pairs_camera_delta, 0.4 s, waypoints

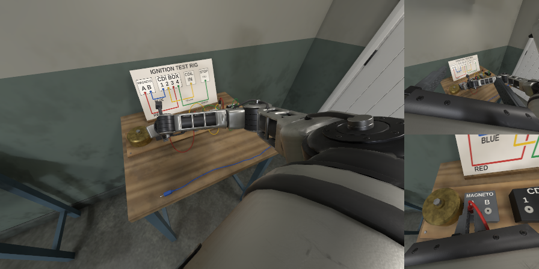R -204 -23 633, -43 5 90, 82 -41 41, 11. L -224 -62 -3, 21 -56 81, 96 29 -5, 110. Base. Head -40 45. Camera 499, 0 -71 -71

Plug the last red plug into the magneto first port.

R: position x=-1 y=-1 z=+0 rotation rx=-0.2 ry=-0.2 rz=+0.2 grip=+11 | L: position x=+0 y=+0 z=+0 | base forward=+0 left=+0 turn_left=+0.0
